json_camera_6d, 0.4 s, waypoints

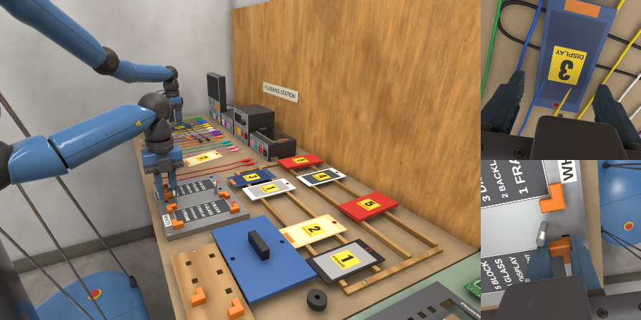R -195 84 728, 2 91 42, -91 19 -36, 23. L -319 -189 1342, 2 91 41, 61 32 -73, 78. Base. Camera 405, -2 -91 -42
{"right": {"position": [-0.195, 0.084, 0.728], "rotation": [0.406, 0.372, -0.835, -0.914, 0.186, -0.362], "gripper": 0.023}, "left": {"position": [-0.319, -0.189, 1.342], "rotation": [0.792, -0.267, 0.549, 0.610, 0.315, -0.727], "gripper": 0.078}, "base": [0.000, 0.000, 0.000]}

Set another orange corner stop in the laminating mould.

{"right": {"position": [-0.195, 0.096, 0.731], "rotation": [0.406, 0.372, -0.834, -0.913, 0.186, -0.362], "gripper": 0.012}, "left": {"position": [-0.319, -0.189, 1.342], "rotation": [0.792, -0.267, 0.549, 0.610, 0.315, -0.727], "gripper": 0.078}, "base": [0.000, 0.000, 0.000]}
